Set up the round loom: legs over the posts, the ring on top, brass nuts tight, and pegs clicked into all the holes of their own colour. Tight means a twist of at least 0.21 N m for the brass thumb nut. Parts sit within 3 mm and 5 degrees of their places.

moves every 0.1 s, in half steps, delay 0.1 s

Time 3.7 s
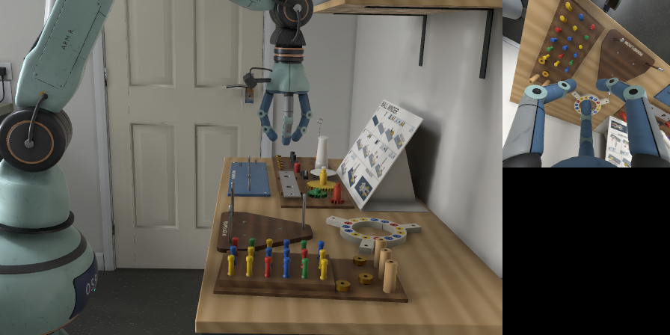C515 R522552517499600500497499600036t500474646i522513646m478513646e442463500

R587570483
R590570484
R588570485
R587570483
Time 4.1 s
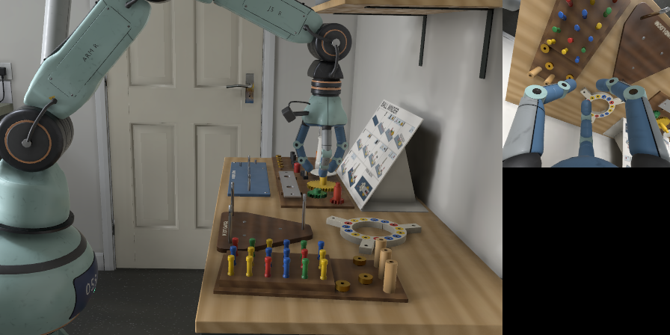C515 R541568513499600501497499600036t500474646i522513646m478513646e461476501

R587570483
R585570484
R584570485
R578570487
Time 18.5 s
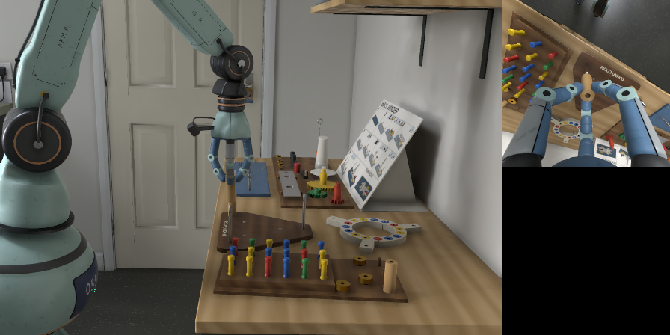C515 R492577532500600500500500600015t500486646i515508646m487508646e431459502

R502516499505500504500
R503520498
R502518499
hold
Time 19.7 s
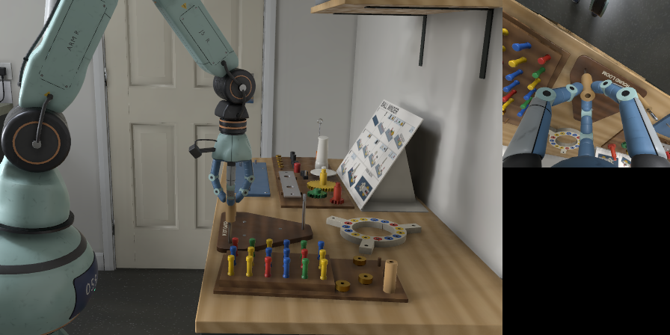C515 R492591532498600502500498600015t500486646i515508646m487508646e439463504

R500558500
R500542500500500500500
R500526500
R500512500
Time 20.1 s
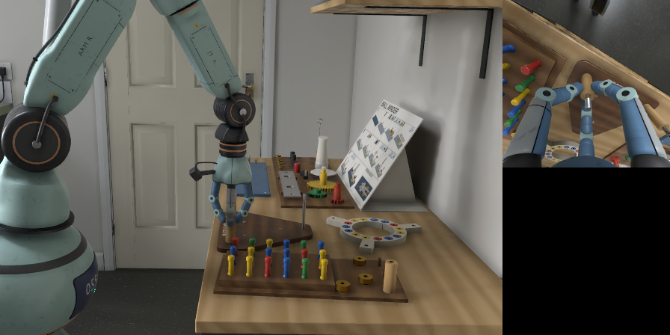C515 R492602532498600502500498600015t500486646i515508646m487508646e448468508

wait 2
Rt500509496i487492493m512494494
R498500501t500503499i495497498m504498498
Rt500499500i501500500m499501500
R500498500t500497500i503502500m497502500
R500480500t500495500i504502500m496503500
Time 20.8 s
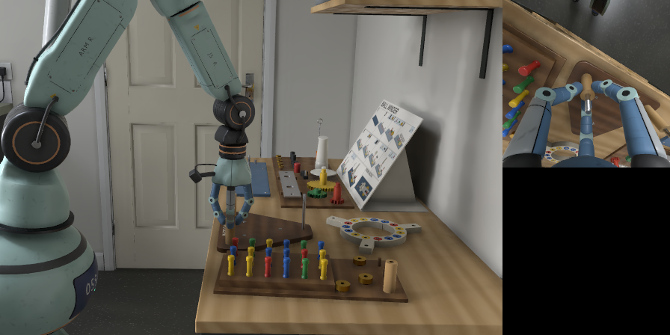C515 R492602532498600502500498600017t500485647i516509647m486509646e449468508

R502456499t500490500i508505500m492505500
R507430496i505503500m494503500
R518422488
R547450469t500498500
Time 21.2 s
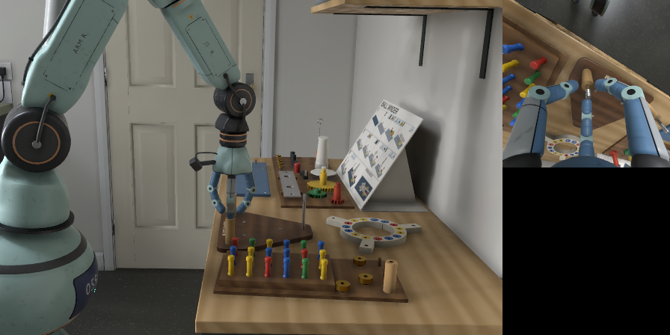C515 R492593531498600502500498600033t500476647i522512647m480513646e443464506

R575488450
R589506443
R589508443499502498500
R587506443
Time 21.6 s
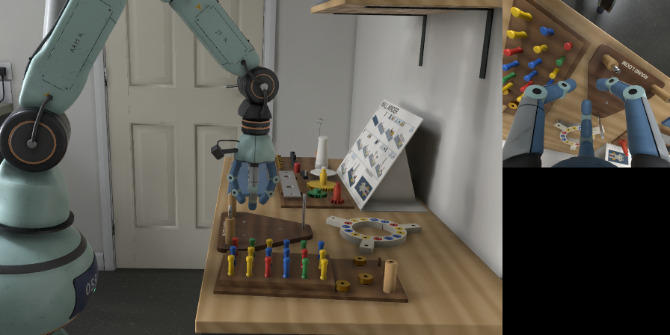C515 R506587522498600502500498600035t500474647i522513647m478513646e446466503

R587506443
R587506443
R587506443
R588506444496500498500
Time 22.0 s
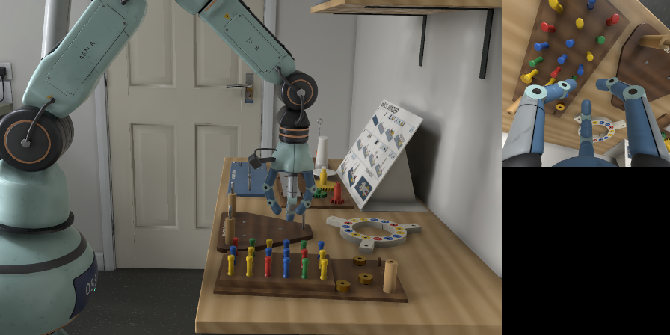C515 R526589509498600502501498600036t500474647i522513647m478513646e458473499

R588506444
R588506444498502497500
R587506443
R587506443
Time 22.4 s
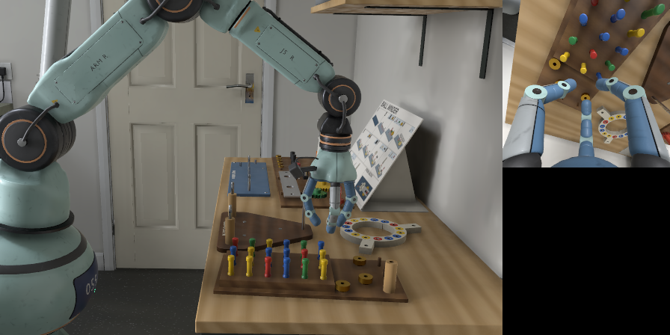C515 R545590496499600501501499600036t500474647i522513647m478513646e470484495

R586508445
R583512445
R577516449
R551528469
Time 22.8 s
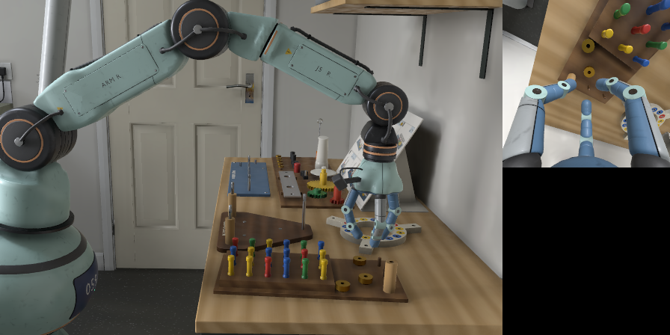C515 R563592484499600501501499600036t500474647i522513647m478513646e482501489

R521536488498502497500
R504522499
R500508500
hold
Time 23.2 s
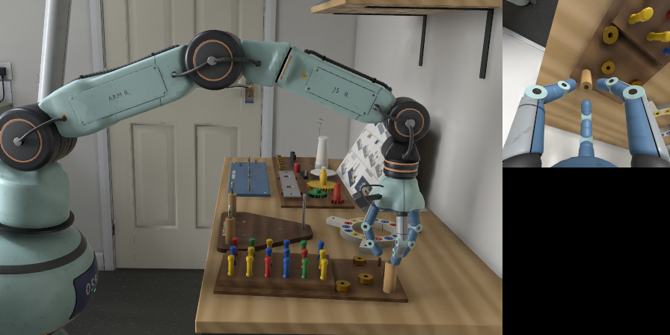C515 R570598480500600500502500600036t500474647i522513647m478513646e487511487

hold
hold
hold
hold
R500510500502500499500t500505500i495498500m504498500
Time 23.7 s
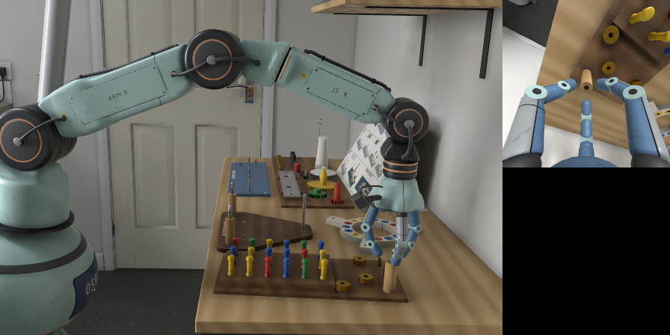C515 R570598479500600500502500600036t500474647i522513647m478513646e487511487

R500522500
R500526500t500505500i495497500m504498500
R500522500t500505500i495497500m504497500
R500512500t500505500i495497500m504497500
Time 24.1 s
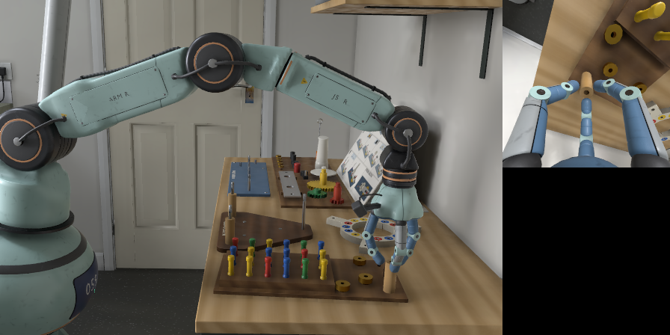C515 R570602479501600500502500600026t500479647i518510647m482511646e487512486

Rt500505500i495497500
Rt500505500i495497500m504498500
Rt500501500i498499499m501499500
Rt500505497i492495495m507496496
R500498500t500510494i486492491m513492492
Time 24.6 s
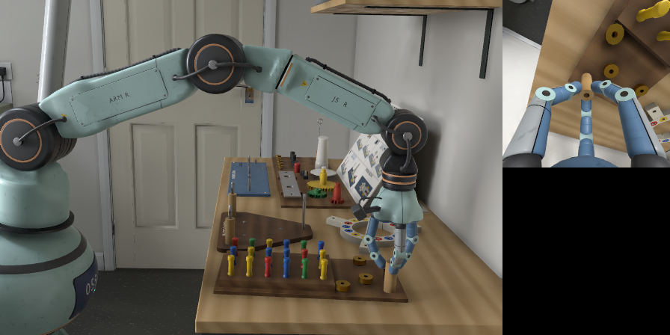C515 R570603479501600500502500600018t500483647i514508648m484509647e487512486

R500478500t500513493i483490490m517491490
R497454507
R483446535m515492492
R469450569
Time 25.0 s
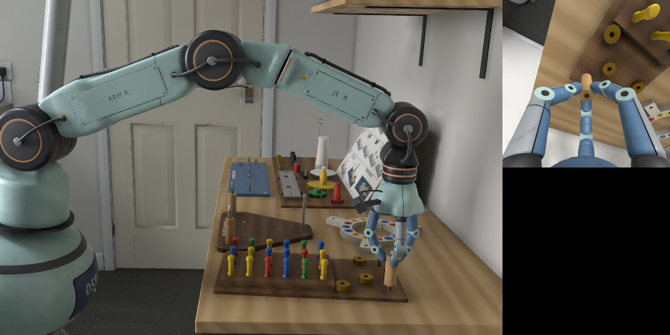C515 R570598480501600500502499600016t500484646i513507646m486508646e486510487

R459460587
R456466596
R455470599
R454472597
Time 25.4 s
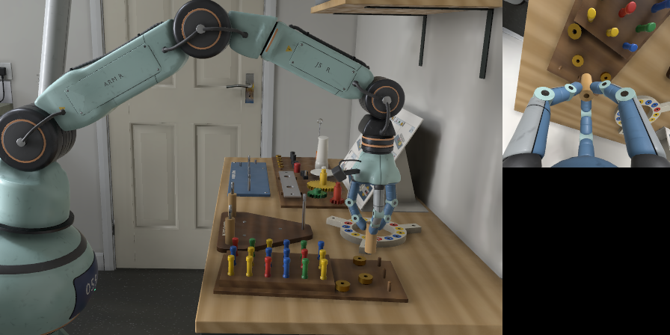C515 R562589498501600500502500600016t500485646i513507646m486508646e479496495

R454474597
R454474597
R455472599
R455472599
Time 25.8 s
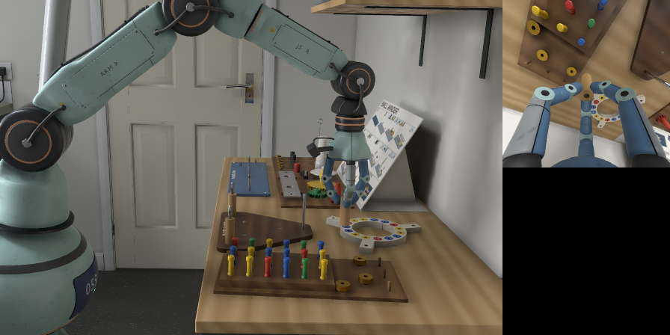C515 R552583519501600500502500600016t500485646i513507646m486508646e472487504

R455472599
R454474597
R454472597
R459478590
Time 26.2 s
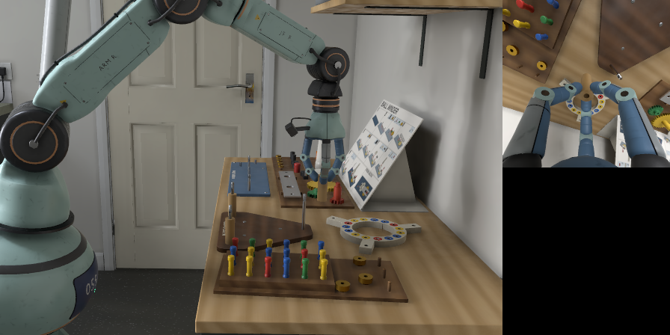C515 R542577541501600500502500600016t500485646i513507646m486508646e466482513

R473500564
R484522534
R494520513
R499506503501500502500
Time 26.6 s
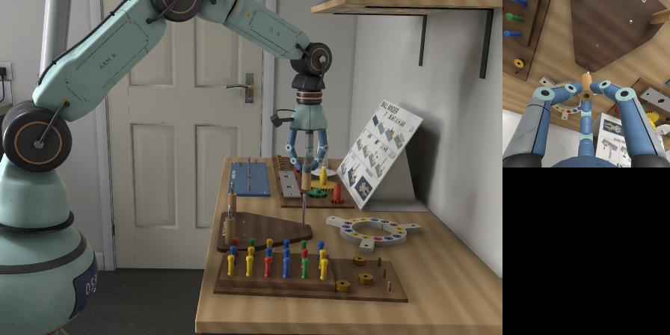C515 R536576555501600500502500600016t500485646i513507646m486508646e463482518

hold
hold
hold
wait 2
R499508498
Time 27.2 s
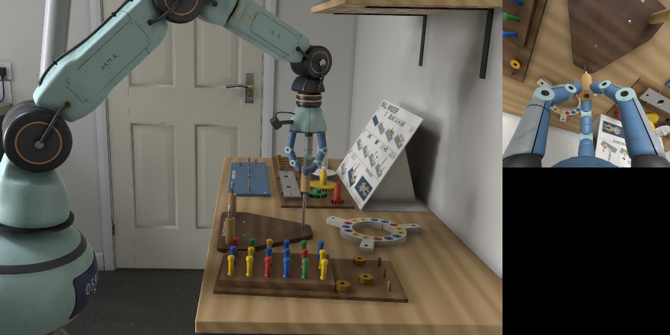C515 R536577556500600500502500600016t500485646i513507646m486508646e464482519

R498514497
R499516498
R500516500
R500512500
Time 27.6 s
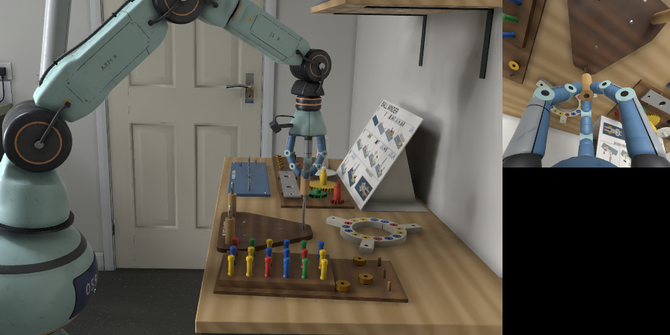C515 R535579555500600501502499600016t500485646i513507646m486508646e464483519

R500504500501500497500
hold
R500498500500500500500
R500500500i484492491
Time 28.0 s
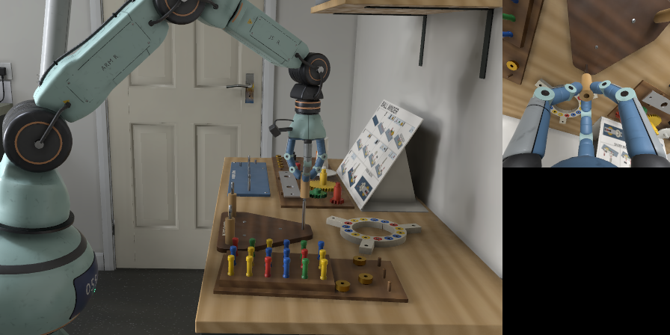C515 R535581555501600501502499600016t500485646i513507646m486508646e464483519

R500504500
R500518500
R500536500
R500554500
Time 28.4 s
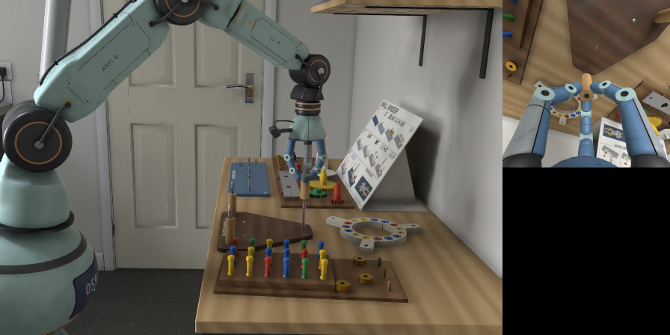C515 R535583555501600501502499600016t500485646i513508646m486508646e465484519

R500566500
R500568500
R500558500
R500542500
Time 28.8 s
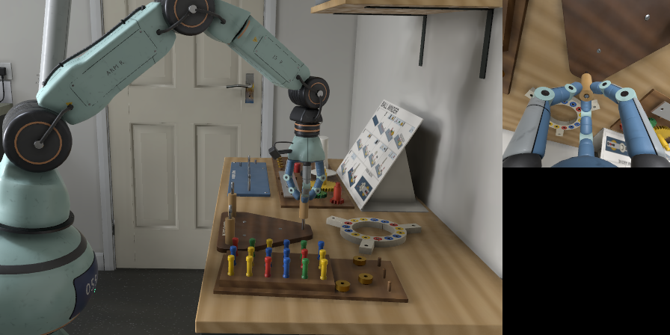C515 R535596555500600500502499600016t500485646i513508646m485508646e469489521

R500526500
R500512500
hold
hold
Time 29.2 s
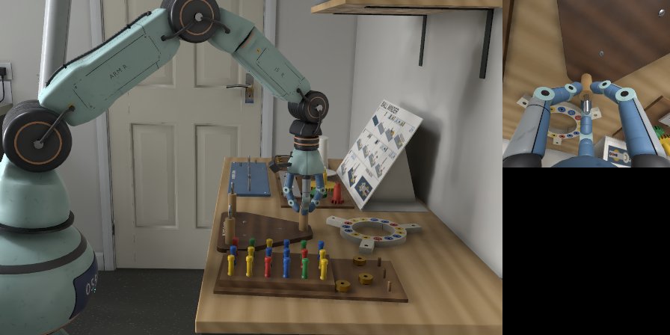C515 R536602555501600501502499600016t500485646i513508646m486508646e471491522

R500502500t500506498i492496496m508496496
R500500500t500499500i500499500m501500500
Rt500498500i502501500m498501500
R500498500t500496500i503502500m496502500
R497478499t500490500i510506500m491505500
R500450500t500482500i517510499m484509500
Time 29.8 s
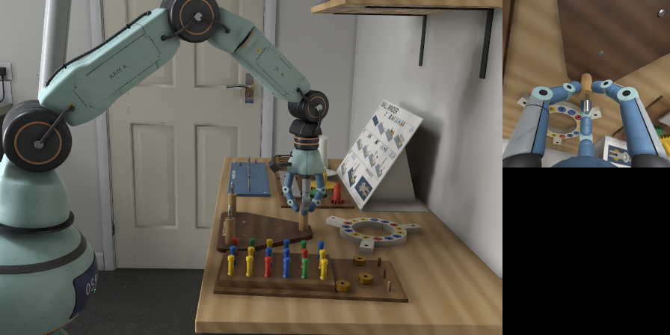C515 R536602555501600501502499600022t500481646i516509647m483510646e471491522

R502420499500496500500t500485500i514508500m488507500
R506406501500488500500m492505500
R523428502500462500500
R541464504498434501500
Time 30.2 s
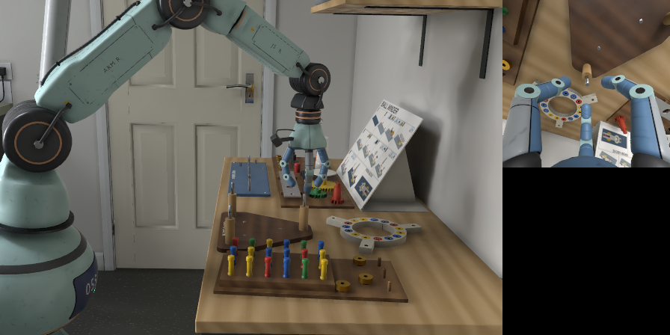C515 R537584556501600501494499600054t500465646i530517646m470517646e466485520

R549502506498418501500
R549524506500414500500
R550534503500414500500
R551536505500414500500
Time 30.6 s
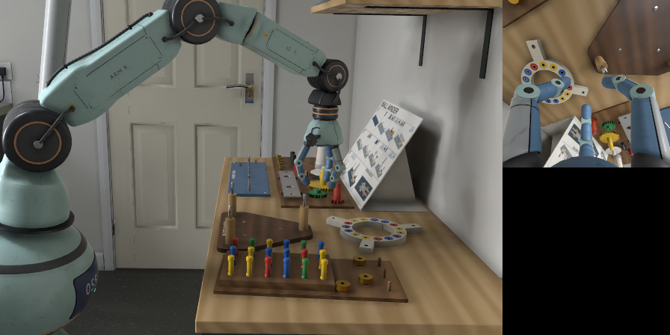C515 R546584556500600501444500583055t500465646i531518646m469518646e472492521

R551540505500412500500
R549546506499416498500
R543566503499428498500
R533584502500442500500
